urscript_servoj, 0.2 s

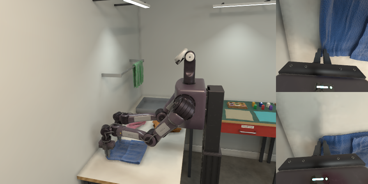R joints 35 -9 -14 55 36 -91 -110, 609 -120 823, 1 0 -100, -100 0 -1, 8. L joints 36 -9 -13 54 34 -90 -108, 613 116 823, 1 0 -100, -100 0 -1, 8. Torso joints 776. Base. Camera 40 1268 1713, 26 -92 -31, -97 -26 -4
servoj([0.6136, -0.1557, -0.2371, 0.9652, 0.6292, -1.5807, -1.9174]) # right
rq_move(238) # right
servoj([0.6309, -0.1644, -0.2283, 0.9369, 0.5945, -1.5727, -1.8845]) # left
rq_move(236) # left
set_torso([0.776])
set_base([0.000, 0.000, 0.0000])

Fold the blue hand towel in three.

servoj([0.5280, -0.1007, -0.3241, 1.1617, 0.6849, -1.6661, -1.9204]) # right
rq_move(236) # right
servoj([0.5408, -0.1129, -0.3117, 1.1363, 0.6489, -1.6558, -1.8907]) # left
rq_move(235) # left
set_base([0.000, 0.000, -0.0001])
